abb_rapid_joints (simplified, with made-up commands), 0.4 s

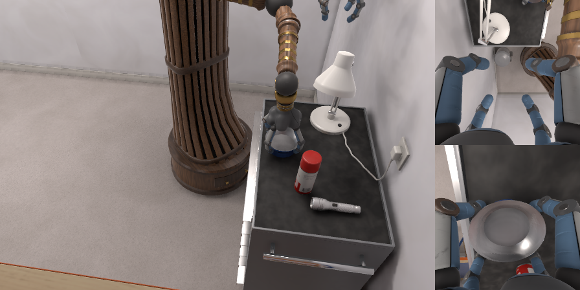R joints -48 83 102 91 102 78 130, 747 -168 997, 6 6 -100, 99 9 6, 117, tips 0 -68 179, 67 0 179, 0 68 179, -67 0 179. L joints 41 112 -76 100 -66 99 -26, 639 132 1405, 0 0 -100, 0 -100 0, 101, tips 0 60 179, 60 0 179, 0 -60 179, -61 0 179. Torso joints 456. Camera 1356 -938 2005, -54 40 -74, 59 80 0
T_ROB_R: MoveAbsJ [-48.1,83.2,102.1,90.6,102.3,78.1,129.7], v10, fine, tool0;
T_ROB_R: g_MoveTo 116.7;
T_ROB_R: Set_thumb [0.0,-67.9,178.6];
T_ROB_R: Set_index [67.4,0.4,178.7];
T_ROB_R: Set_middle [-0.4,68.3,179.2];
T_ROB_R: Set_ring [-67.4,0.3,178.7];
T_ROB_L: MoveAbsJ [40.5,112.3,-76.4,99.7,-65.6,98.6,-26.2], v10, fine, tool0;
T_ROB_L: g_MoveTo 101.3;
T_ROB_L: Set_thumb [0.0,60.5,178.9];
T_ROB_L: Set_index [60.4,0.0,178.9];
T_ROB_L: Set_middle [0.0,-60.4,178.9];
T_ROB_L: Set_ring [-60.6,0.0,178.9];
Set_torso [455.9];

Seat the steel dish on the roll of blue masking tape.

T_ROB_R: MoveAbsJ [-48.1,83.2,102.1,90.6,102.4,78.1,129.7], v10, fine, tool0;
T_ROB_R: g_MoveTo 99.8;
T_ROB_R: Set_thumb [0.0,-64.9,179.6];
T_ROB_R: Set_index [67.8,0.3,178.7];
T_ROB_R: Set_middle [1.0,63.7,178.1];
T_ROB_R: Set_ring [-67.6,0.3,178.7];
T_ROB_L: g_MoveTo 102.2;
T_ROB_L: Set_thumb [0.0,60.8,179.0];
T_ROB_L: Set_index [61.2,0.0,179.0];
T_ROB_L: Set_middle [0.0,-61.2,179.0];
T_ROB_L: Set_ring [-60.9,0.0,179.0];
